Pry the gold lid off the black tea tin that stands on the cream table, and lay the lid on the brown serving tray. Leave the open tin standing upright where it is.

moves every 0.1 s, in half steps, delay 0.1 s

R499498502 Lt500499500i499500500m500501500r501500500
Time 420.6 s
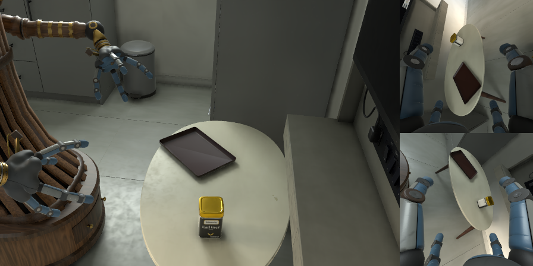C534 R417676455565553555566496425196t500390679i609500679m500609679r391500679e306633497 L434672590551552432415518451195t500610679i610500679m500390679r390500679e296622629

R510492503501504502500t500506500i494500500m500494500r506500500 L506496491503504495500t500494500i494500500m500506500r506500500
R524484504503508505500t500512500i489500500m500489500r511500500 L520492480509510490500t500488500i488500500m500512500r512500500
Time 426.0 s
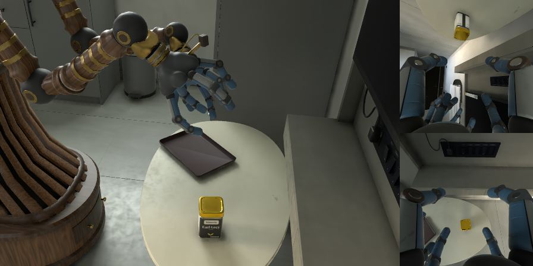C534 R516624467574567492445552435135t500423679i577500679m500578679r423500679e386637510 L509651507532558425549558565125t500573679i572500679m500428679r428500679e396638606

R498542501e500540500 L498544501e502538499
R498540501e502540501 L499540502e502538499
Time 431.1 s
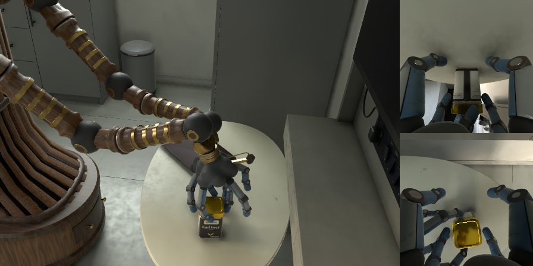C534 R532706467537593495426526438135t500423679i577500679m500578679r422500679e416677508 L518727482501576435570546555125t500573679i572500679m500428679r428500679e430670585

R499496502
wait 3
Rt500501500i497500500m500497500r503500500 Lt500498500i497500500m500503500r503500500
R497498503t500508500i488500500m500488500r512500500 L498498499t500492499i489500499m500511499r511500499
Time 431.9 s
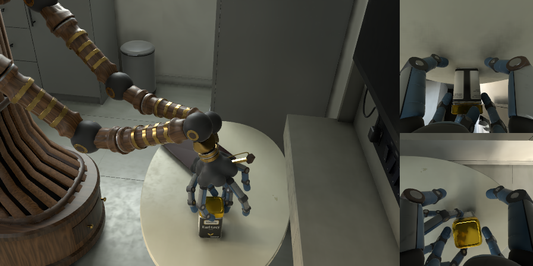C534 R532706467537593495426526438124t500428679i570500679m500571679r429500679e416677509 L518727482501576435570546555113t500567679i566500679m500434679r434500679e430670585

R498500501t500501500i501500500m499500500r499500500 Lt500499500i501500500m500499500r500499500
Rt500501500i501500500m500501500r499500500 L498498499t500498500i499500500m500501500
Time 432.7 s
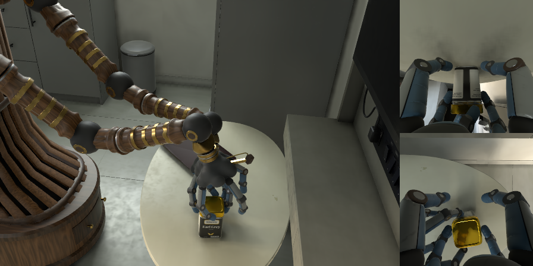C534 R531707467537593495426526438100t500443677i551500676m504563678r435495678e416678509 L519726481501575434570546554087t500551676i547500675m503445677r440505678e430669584

Rt500494502i512500503m496500501r502504501 Lt500508502i512500503m497495502r501495501
R500494500499498498500m495504502r500506501 Lt500516505i523500507m495489503r499495502
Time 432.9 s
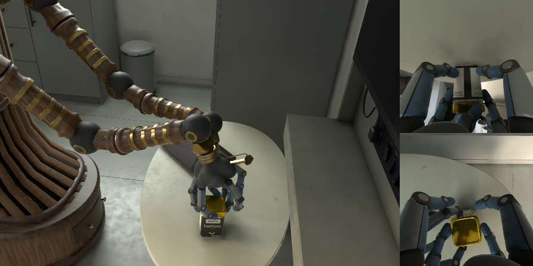C534 R531707467537593496426526438090t500450676i541500674m506559678r437492678e415678509 L519726480502575434569546555075t500544674i536500672m506450676r441508678e430669584

Rt500487503m494505501r500507501 Li524500507m494487504r499493502
R500498500500500500500m493501500r503507500 Lm493491502r502492501
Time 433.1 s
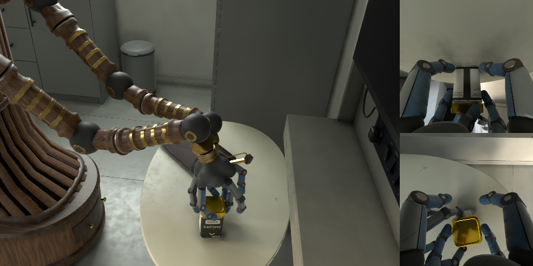C534 R531707467537593496427527437107t500438679i560500679m504565679r434496679e415678509 L519727481502575434569546555099t500558679i557500678m502440679r438504679e430669584

R500498500m492499500r503508500 L498500501r503491500
Rm492497500r504508500 Lm499501499r504492499
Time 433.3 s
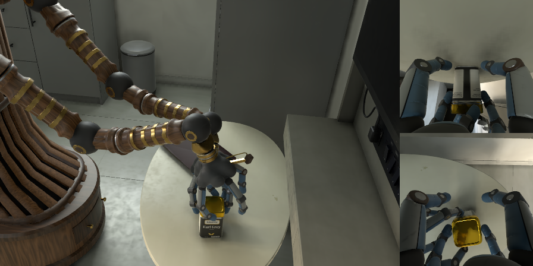C534 R531706467537593496426526438111t500437679i562500679m503568679r434498679e416678509 L519727481502575434569546555105t500559679i559500679m499435680r437501680e430669584

Ri501500500m492495500r505507500 Lm500504499
Rm492493499r506506499 Lm500506498r505495499
Rm492492499r507506499 Lm499506499r505495499
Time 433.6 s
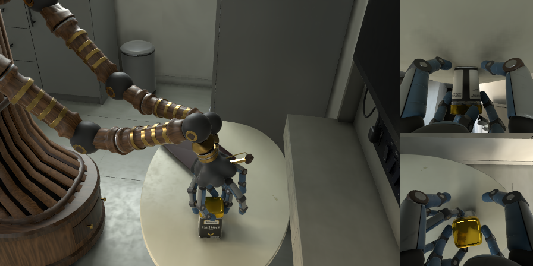C534 R531706467537593496426526438112t500437679i562500679m502569679r433500680e416678509 L519727481502575434569546555105t500559679i559500679m500435680r438499679e430669584

Rm493491499r508506499 Lm499507499r506495499
Rm492489499r509507499 Lm499507499
Rm492488499 Lm499508499
Rr510507498 Lm498509499r507495499
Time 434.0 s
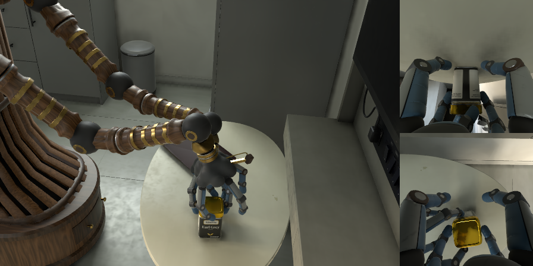C534 R531706467537593495426526438111t500437679i563500679m501568679r434499679e416678509 L519727481502576434569546555103t500559679i560500679m501437679r438500679e430669584

Rm492486498r511507498 Lr507496499
Rr512507498 L498498501m498510498
Rm491485498r512507498 Lm498511498
Rm491484498r513508498 Lr508495498
R499498502m491483498 Lm497511498
Rm491482498r514508498
R499496502m490482497 Lm497512498r508494498
Rm490481497r515509498
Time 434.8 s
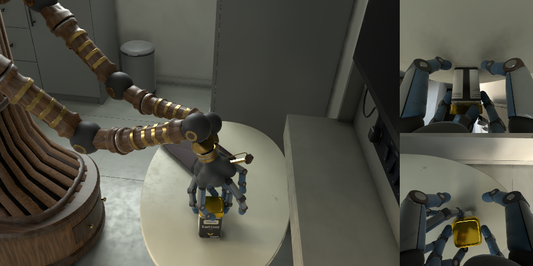C534 R531706467537593495426526438110t500437679i563500679m501567679r434498679e415678509 L519727481502575434569546555102t500559679i560500679m501438679r439501679e430669584

R499494502m490481497r516509497 Lm497512498r509494499
R499492502m490480497r516510497 Lm496513498
R500492500m490479496r517510497
R498490499r518510497 L498498501m496513498r509493499
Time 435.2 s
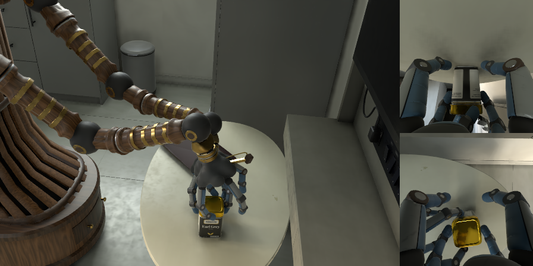C534 R531706467537593496426526438110t500437679i563500679m501567679r433498679e415678509 L519727481502575434569546555101t500559679i560500679m501439679r439501679e430669584

R498488501m490478496r519511497
R499488502m490477496 Lm495513498r510493498
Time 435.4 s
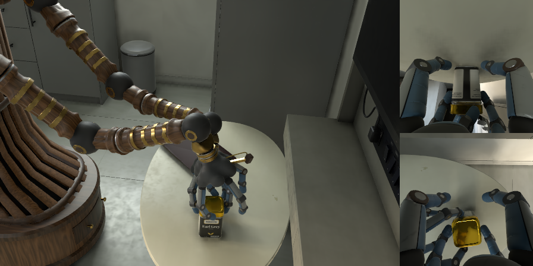C534 R531706467537593496426527438110t500437679i563500679m501567679r433498679e415678509 L519727481502575434569546555101t500559679i560500679m501439679r439501679e430669584

R499486502r520512496 Lr511492498
R498488501m489477495
